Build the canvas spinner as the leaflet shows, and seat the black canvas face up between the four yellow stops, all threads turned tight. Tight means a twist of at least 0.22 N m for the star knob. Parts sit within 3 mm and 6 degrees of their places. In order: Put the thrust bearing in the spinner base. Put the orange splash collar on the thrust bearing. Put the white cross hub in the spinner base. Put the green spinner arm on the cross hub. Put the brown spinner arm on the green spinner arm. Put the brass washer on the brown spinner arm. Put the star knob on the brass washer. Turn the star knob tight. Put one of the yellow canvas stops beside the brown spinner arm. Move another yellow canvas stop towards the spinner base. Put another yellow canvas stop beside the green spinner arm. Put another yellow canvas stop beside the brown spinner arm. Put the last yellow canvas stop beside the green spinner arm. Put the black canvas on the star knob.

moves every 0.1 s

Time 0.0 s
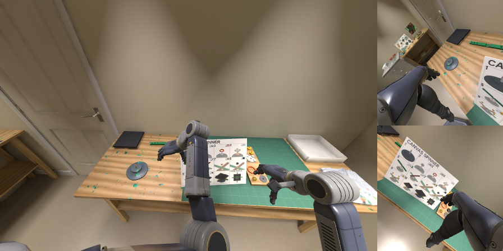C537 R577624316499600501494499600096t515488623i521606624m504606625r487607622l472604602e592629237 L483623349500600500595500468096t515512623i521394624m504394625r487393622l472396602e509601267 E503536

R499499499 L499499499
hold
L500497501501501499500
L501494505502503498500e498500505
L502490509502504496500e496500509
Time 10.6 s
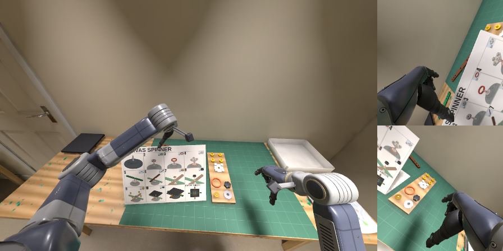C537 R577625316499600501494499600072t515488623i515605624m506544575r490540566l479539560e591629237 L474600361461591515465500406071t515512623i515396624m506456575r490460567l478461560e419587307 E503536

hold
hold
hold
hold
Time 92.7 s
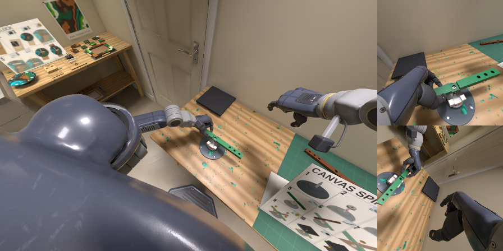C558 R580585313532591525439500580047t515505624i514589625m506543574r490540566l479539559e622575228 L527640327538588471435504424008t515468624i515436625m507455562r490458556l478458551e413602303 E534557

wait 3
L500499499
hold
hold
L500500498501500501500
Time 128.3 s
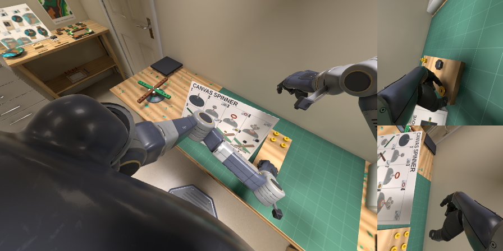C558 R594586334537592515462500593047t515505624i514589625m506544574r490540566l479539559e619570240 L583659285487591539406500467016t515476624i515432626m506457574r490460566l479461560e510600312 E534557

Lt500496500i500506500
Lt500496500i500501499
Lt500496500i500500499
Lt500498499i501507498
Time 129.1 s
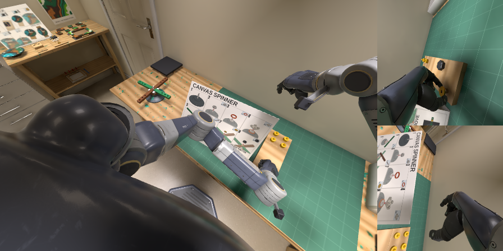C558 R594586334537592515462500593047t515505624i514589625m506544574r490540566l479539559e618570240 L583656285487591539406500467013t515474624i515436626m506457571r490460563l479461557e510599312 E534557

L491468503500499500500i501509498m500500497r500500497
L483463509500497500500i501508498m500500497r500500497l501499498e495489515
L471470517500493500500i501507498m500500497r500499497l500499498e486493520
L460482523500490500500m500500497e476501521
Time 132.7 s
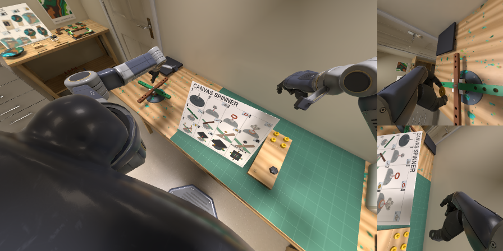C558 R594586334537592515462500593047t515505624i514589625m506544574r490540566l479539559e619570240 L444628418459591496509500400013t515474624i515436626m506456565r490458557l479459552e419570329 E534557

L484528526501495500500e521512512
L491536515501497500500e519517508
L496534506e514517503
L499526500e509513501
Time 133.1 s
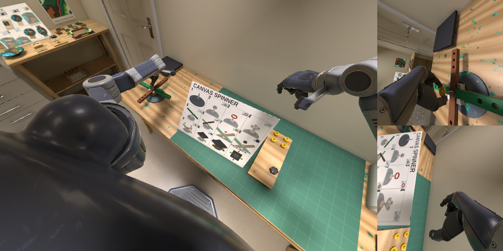C558 R594585333537592515462500593047t515505624i514589625m506544574r490540566l479539559e619570240 L440642425459591494513500401013t515474624i515435626m506456565r490458557l479459552e427576333 E534557

L501514498t500494499i501507498
L501504498t500496500i501505499m500500501r500500501l500500501
L501500498m500500502r500501502
Lt500494499l500501502
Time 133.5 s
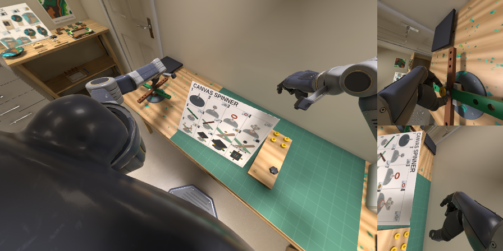C558 R594586334537592515462500593047t515505624i514589625m506544574r490540566l479539559e619570240 L440645425459591495513500401014t515474625i515435626m506456566r490458559l478459553e428578333 E534557

Lm500500502r500500502
hold
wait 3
L501498498
hold
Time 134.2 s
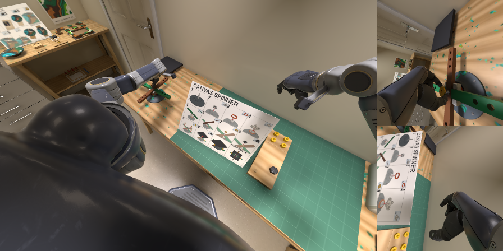C558 R594586334537592515462500593047t515505624i514589625m506544574r490540566l479539559e619570240 L441645425459591495513500401013t515474624i515435626m506456567r490458560l478460554e428578333 E534557

L501498498
hold
hold
L499498497
L498499496501500501500
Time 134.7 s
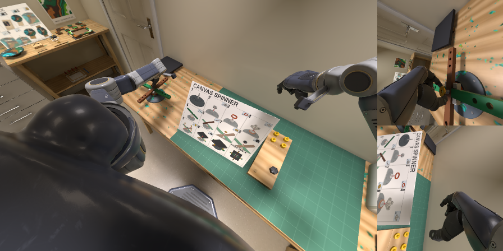C558 R594586334537592515462500593047t515505624i514589625m506544574r490540566l479539559e619570240 L440644424459591495513501401013t515474624i515435626m506456567r490458560l478460554e427578333 E534557

L499500497
L500501498
L501502499
L501503499
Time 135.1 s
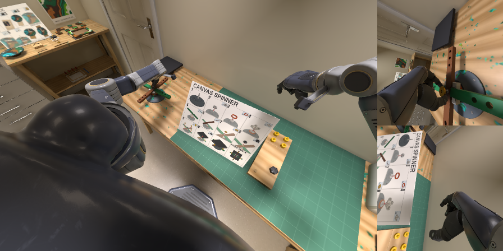C558 R594586334537592515462500593047t515505624i514589625m506544574r490540566l479539559e619570240 L440645424458591496513501401013t515474624i515435626m506456567r490458560l478460554e427579332 E534557

L501503498
L500502498
hold
hold
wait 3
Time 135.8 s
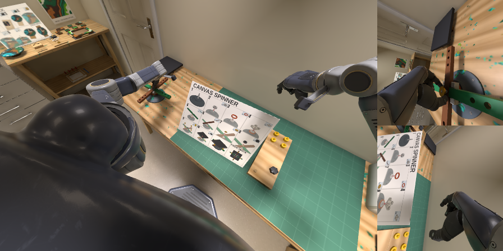C558 R594586334537592515462500593047t515505624i514589625m506544574r490540566l479539559e619570240 L440647424458591496513501401013t515474624i515435626m506456567r490458560l478460554e427579332 E534557

L500502499
L501505499
L501503498
hold
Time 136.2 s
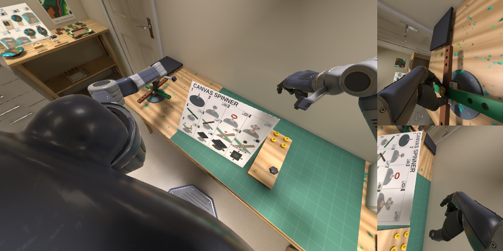C558 R594586334537592515462500593047t515505624i514589625m506544574r490540566l479539559e619570240 L440648424458591496513501401013t515474624i515435626m506456567r490458560l478460554e428580332 E534557

hold
hold
hold
R510500492 Lt500498499i500503499
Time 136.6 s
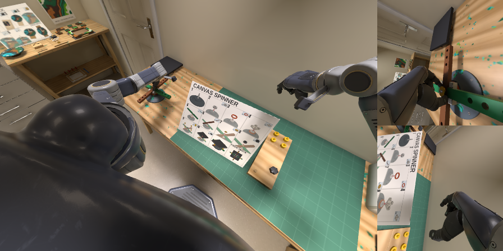C558 R595586333537592515462500593047t515505624i514589625m506544574r490540566l479539559e619570240 L440648424458591496513501401013t515474624i515435626m506456567r490458560l478460554e428580332 E534557

R521500484500501500500 Lt499500500i500500501
R532499477500503500500 Lt500501500i500498500
R539499472500503500500e508505469 L500496499t500502500i500497500
R542499470500503500500e507505467 L500488499t500504500i500496499
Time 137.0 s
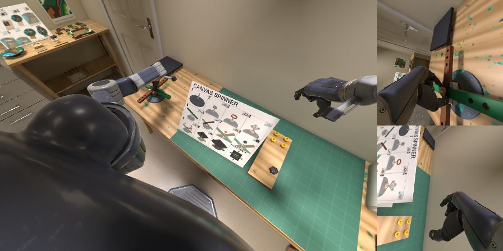C558 R610586323538591514466500594047t515505624i514589625m506544574r490540566l479539559e622573229 L440647424458591496513501401017t515476624i515432626m506456567r490458560l478460554e428580332 E534557

R543500470500504500500e505506467 L500477499t500508500i500491500m500500502r500501501l500500501
R543500470500504500500 L500464498t500508500i500490500m500501503r500500502l501501502
R543499470500503500500 L500452498m500501504r500500502l501502503e492477502
R543499470500503500500 L500447499m500500504r500500502l501501503e493473502
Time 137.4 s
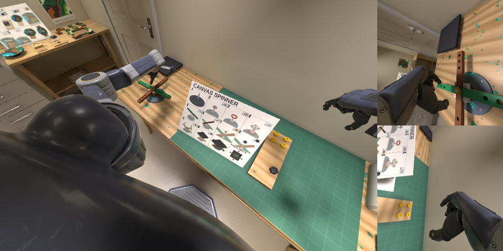C558 R629586310538592512471500596047t515505624i514589625m506544574r490540566l479539559e623575214 L440630424458591496513502401029t515484624i515422626m506457571r490459562l479461557e424573332 E534557

R543500470500504500500 L500446499m500500503r500500502l500500502e496474503
R543500471500504500500 L500446499m500500502r500500502e498475503
R542500471499503500500 L500446498r500500502l500500501e500474504
R542499470499503500500 L503446496m500500501l500500501e500474502
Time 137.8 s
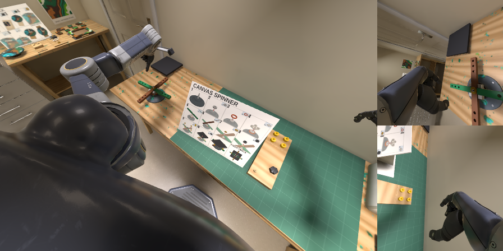C558 R648586297539592510476500597047t515505624i514589625m506544574r490540566l479539559e623577204 L440606424458591496513501401030t515484624i515422626m506457574r490459565l479461559e422562333 E534557

R543499470500504500500e500499493 L508448492499501499500r500501501e501475501
R543500470500504500500e499498488 L518457483499502498500r500501501e499480500
R543500470500504499500e499495488 L529469475499503498500e499486497
R542499470500503499500e500494492 L536484469499504498500e498493498
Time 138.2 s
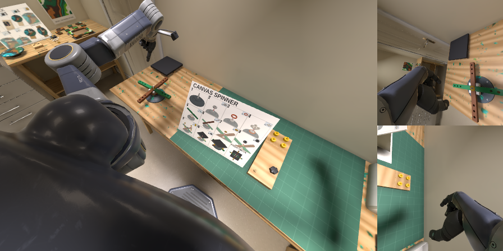C558 R667586284539592507481500598047t515505624i514589625m506544574r490540566l479539559e622576198 L450589416460592497509500400030t515484624i515422626m506457574r490460566l478461559e421553332 E534557

R542499471500503500500e501493495 L539495466499504497500e498499500
R541500472500504500500e502492498 L540501465499505497500e501502501
R539500473500504499500e502491500 L540503465499505497500e505502502
R531499477 L541504465499504496500e507501505
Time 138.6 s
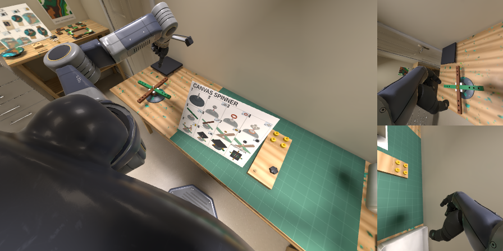C558 R685586272540592506486500599047t515505624i514589625m506544574r490540566l479539559e622573197 L468590401464593499501499400030t515484624i515422626m506457574r490460566l478461559e420552332 E534557

R522498483500502499500 L541504465498505496500
R511499491 L540503465498505497500
L541503466499505497500
R499499500500500500500 L540503466499505497500e518502511
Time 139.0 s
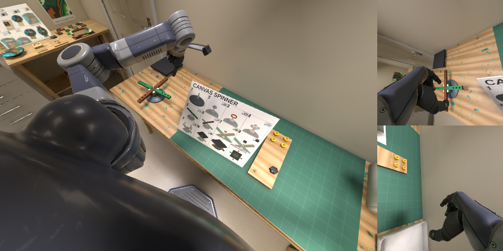C558 R689586269540592505487500599047t515505624i514589625m506544574r490540566l479539559e623571197 L487591385469595500493498400030t515484624i515422626m506457574r490460566l478461559e425554336 E534557

L540503465499504496500e520498511
L540502465498504496500
L540502466498505497500e528501513
L540503466499505497500e528488511
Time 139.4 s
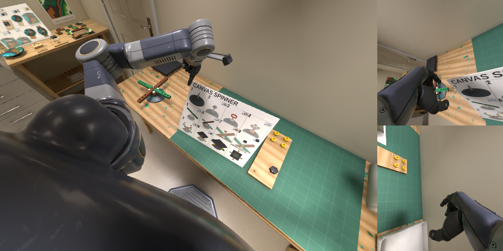C558 R689585269540592505487500599047t515505624i514589625m506544574r490540566l479539559e623571197 L505593370474596501486497401030t515484624i515422626m506457574r490460566l478461559e435554341 E534557

L540503465499505497500e530478509
L539502465499505497500e533481508
L539502465499505497500e535490508
L540503466499505496500e538486505
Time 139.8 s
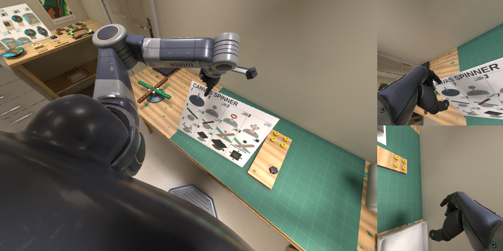C558 R689586269540592505487500599047t515505624i514589625m506544574r490540566l479539559e623571197 L524594355478598502478497402030t515484624i515422626m506457574r490460566l478461559e449546344 E534557

L540503466499505496500e540488503
L539502466499505497500e543496502
L539502465499505497500e544504501
L540502466499505496500e544504498
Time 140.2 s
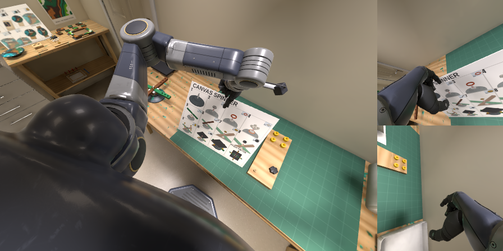C558 R689586269540592505487500599047t515505624i514589625m506544574r490540566l479539559e622571197 L542595339483599502470497405030t515484624i515422626m506457574r490460566l478461559e468544345 E534557

L539503466499505496500e543504495
L539503466499505497500e543504492
L539503466499505497500e543505489
L539502466499505496500e540504487
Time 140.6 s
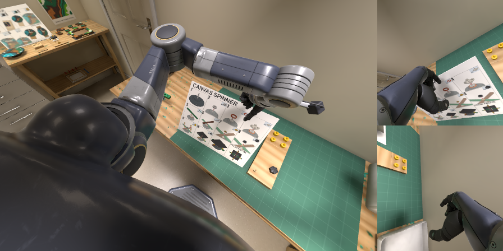C558 R689586269540592505487500599047t515505624i514589625m506544574r490540566l479539559e622571197 L560597324488599502463497407030t515484624i515422626m506457574r490460566l478461559e488545341 E534557

L539502466499505496500e539503484
L538502466499505496500e540504480
L539502466499505496500e538505478
L539502466499505497500e536505476
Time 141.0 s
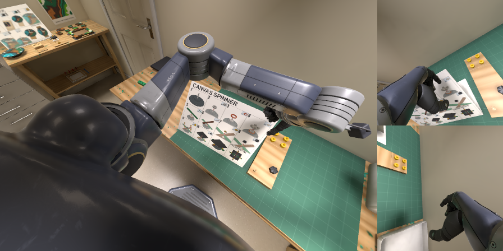C558 R689586269540592505487500599047t515505624i514589625m506544574r490540566l479539559e622571197 L579598309492600501456498410030t515484624i515422626m506457574r490460566l478461559e505546333 E534557

L539503466499505497500e534505474
L539503466499505496500e531505473
L537505467500505496500e529505471
L534512469500505496500
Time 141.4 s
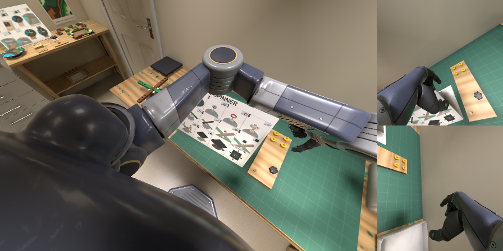C558 R689586270540592505487500599047t515505624i514589625m506544574r490540566l479539559e622571197 L596600294497600501449499414030t515484624i515422626m506457574r490460566l478461559e520548320 E534557

L531520473499504496500
L522531481
L513539488500502498500
L506543495
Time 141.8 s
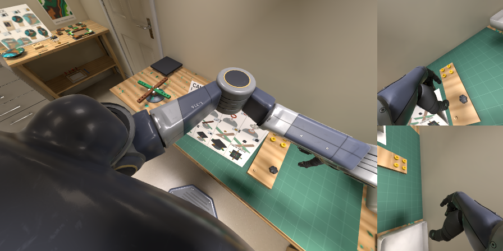C558 R689586270540592505487500599047t515505624i514589625m506544574r490540566l479539559e622571198 L606615287500600500446500416030t515484624i515422626m506457574r490460566l478461559e527557311 E534557

L501544499
L498544499
L498543499e500523494
L498543500e501521492
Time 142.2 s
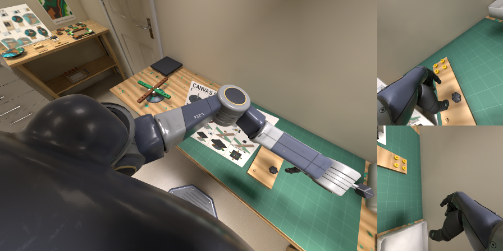C558 R689586270540592505487500599047t515505624i514589625m506544574r490540566l479539559e622571197 L606635286500600500446500416030t515484624i515422626m506457574r490460566l478461559e527568309 E534557

L498543500e501520491
L498536500
L498526500
L498514500
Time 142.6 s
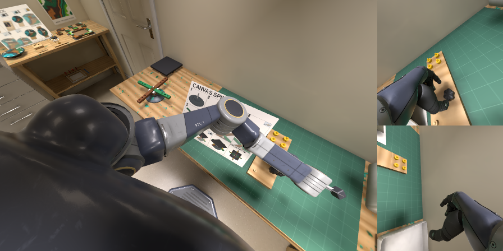C558 R689586270540592505487500599047t515505624i514589625m506544574r490540566l479539559e622571197 L606650287500600500446500416030t515484624i515422626m506457574r490460566l478461559e527576306 E534557

hold
L499499500
hold
L499500500
L498505498
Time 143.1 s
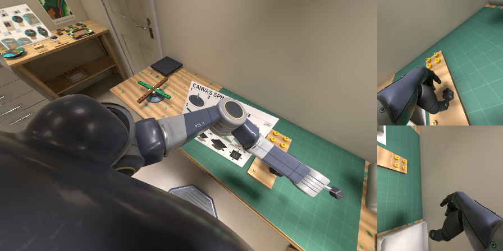C558 R689586270540592505487500599047t515505624i514589625m506544574r490540566l479539559e622571197 L606651287500600500446500416030t515484624i515422626m506457574r490460566l478461559e527577305 E534557

L497512497
L497516497
L498516498
L498513500500500500500
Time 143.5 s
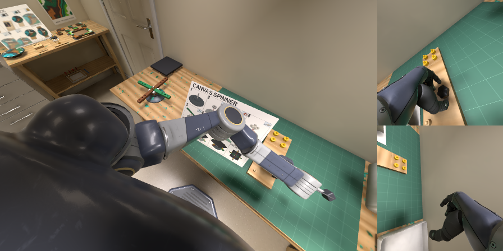C558 R689586270540592505487500599047t515505624i514589625m506544574r490540566l479539559e622571198 L606658286500600500446500416030t515484624i515422626m506457574r490460566l478461559e527580303 E534557

L499509500
hold
hold
L498499500
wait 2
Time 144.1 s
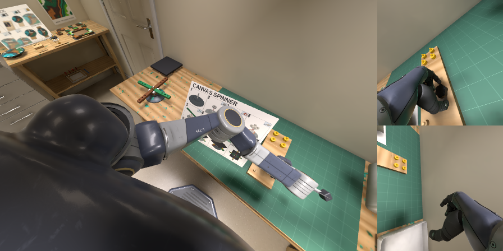C558 R689586270540592505487500599047t515505624i514589625m506544574r490540566l479539559e622571198 L606660286500600500446500416030t515484624i515422626m506457574r490460566l478461559e527582302 E534557

hold
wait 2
L497500500e502497499
hold
hold
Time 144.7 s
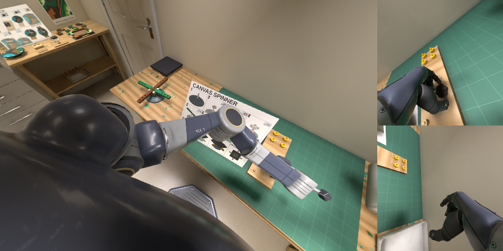C558 R689586270540592505487500599047t515505624i514589625m506544574r490540566l479539559e622571198 L605660286500600500446500416030t515484624i515422626m506457574r490460566l478461559e527581302 E534557

hold
Lt500495500i500506499
hold
Lt500495500i500505500
Lt500496500i500504500
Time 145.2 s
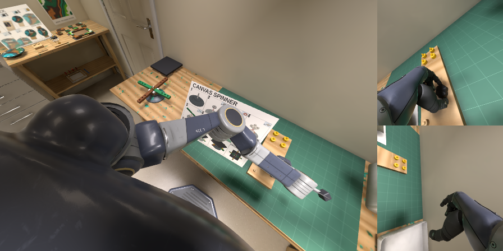C558 R689586270540592505487500599047t515505624i514589625m506544574r490540566l479539559e622571198 L605660286500600500446500416023t515479624i515427625m506457574r490460566l478461559e527581302 E534557

Lt500496500i500504500
Lt500496500i500505500
Lt500501500i499500500
Lt501493498i501508498m500500499r500500499
Lt501485496i502515496m500500497r500500497l501500497
